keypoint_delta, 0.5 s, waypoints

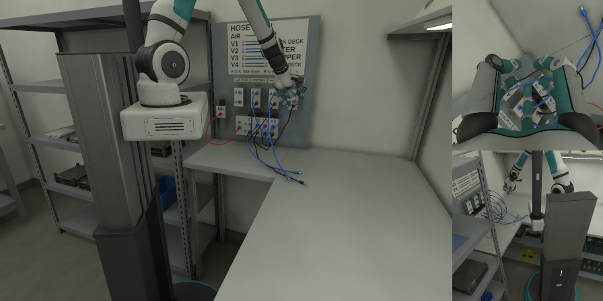R 295 195 1091, 49 81 33, -80 27 53, 45, tips 0 -31 147, 29 -10 147, 18 25 147, -18 24 147, -29 -10 146. Base. Camera 530, -1 37 93, 100 2 0

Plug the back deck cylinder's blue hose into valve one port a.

R489582498451535399471532436t500500500i500500500m500500500r500500500l500500500 B500500500
